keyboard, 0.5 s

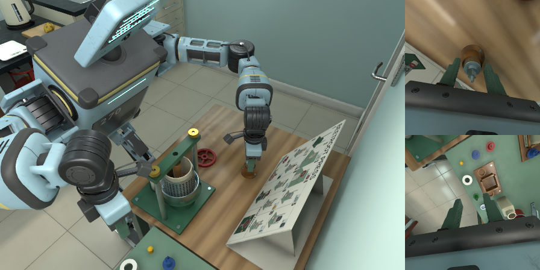R -193 540 294, 1 100 -1, 67 -1 -74, 42. L 149 762 646, 0 100 0, 7 0 100, 48. Base. Camera 1578, -2 69 72, 100 3 0

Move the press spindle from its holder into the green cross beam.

L> f1 x43
